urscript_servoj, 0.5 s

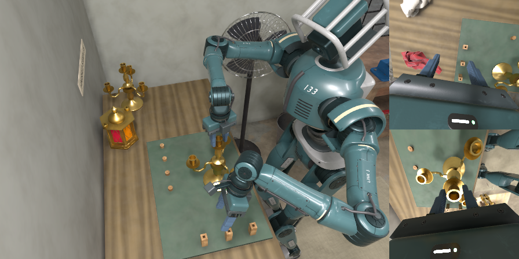R joints 100 9 -90 89 -80 92 155, 422 37 260, 0 0 -100, -96 -27 0, 39. L joints 85 64 -71 106 -104 93 32, 498 335 273, 31 8 -95, -11 -99 -11, 66. Torso joints 447. Base. Camera 652 745 1081, -14 -69 -72, -97 23 -3
servoj([1.7482, 0.1509, -1.5746, 1.5570, -1.3912, 1.5973, 2.7073]) # right
rq_move(165) # right
servoj([1.4773, 1.1118, -1.2351, 1.8483, -1.8106, 1.6319, 0.5646]) # left
rq_move(102) # left
set_torso([0.447])
set_base([0.000, 0.000, 0.0000])

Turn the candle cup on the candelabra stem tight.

servoj([1.7215, 0.1535, -1.5465, 1.5626, -1.4221, 1.6199, 2.0789]) # right
